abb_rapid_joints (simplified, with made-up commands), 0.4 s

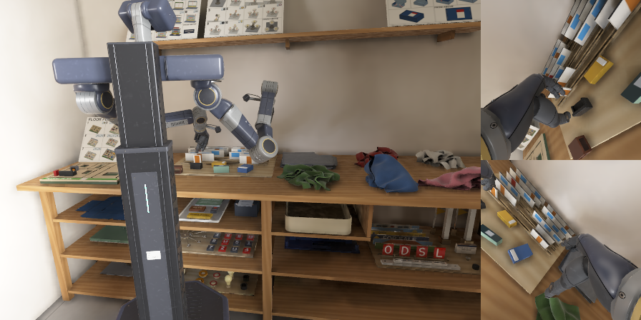R joints 94 47 -43 111 61 -103 -15, 352 -463 223, 0 0 -100, 100 0 0, 96, tips 15 -12 123, 21 106 124, 4 106 125, -13 107 122, -28 104 102. L joints -20 62 -72 71 14 -95 52, 475 -141 119, 14 35 -92, -93 36 -1, 40, tips 15 -21 125, 23 -75 126, 6 -76 126, -10 -40 66, -22 -39 60. Torso joints 557. Base. Camera -1102 -239 477, 96 -7 -26, -8 -100 -3
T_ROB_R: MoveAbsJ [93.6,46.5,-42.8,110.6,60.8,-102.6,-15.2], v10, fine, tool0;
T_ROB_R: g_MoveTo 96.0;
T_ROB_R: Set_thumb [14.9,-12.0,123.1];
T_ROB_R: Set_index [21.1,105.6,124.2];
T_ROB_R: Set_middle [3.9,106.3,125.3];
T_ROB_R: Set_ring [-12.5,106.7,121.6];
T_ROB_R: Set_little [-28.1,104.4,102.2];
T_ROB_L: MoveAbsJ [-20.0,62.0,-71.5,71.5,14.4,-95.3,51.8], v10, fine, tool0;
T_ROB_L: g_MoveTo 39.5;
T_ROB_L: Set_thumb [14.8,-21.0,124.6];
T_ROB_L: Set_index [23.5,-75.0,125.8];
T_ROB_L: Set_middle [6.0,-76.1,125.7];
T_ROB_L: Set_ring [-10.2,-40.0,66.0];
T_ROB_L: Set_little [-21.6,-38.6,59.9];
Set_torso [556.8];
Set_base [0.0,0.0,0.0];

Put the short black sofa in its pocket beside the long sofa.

T_ROB_R: MoveAbsJ [93.6,46.4,-42.9,110.5,60.8,-102.5,-15.4], v10, fine, tool0;
T_ROB_L: MoveAbsJ [-4.6,54.6,-69.3,84.5,17.8,-85.9,52.2], v200, fine, tool0;
T_ROB_L: g_MoveTo 22.7;
T_ROB_L: Set_thumb [14.8,-28.0,124.5];
T_ROB_L: Set_index [23.5,-66.6,124.9];
T_ROB_L: Set_middle [6.0,-65.4,125.5];
T_ROB_L: Set_ring [-9.2,-40.0,66.0];
T_ROB_L: Set_little [-21.1,-39.1,59.5];
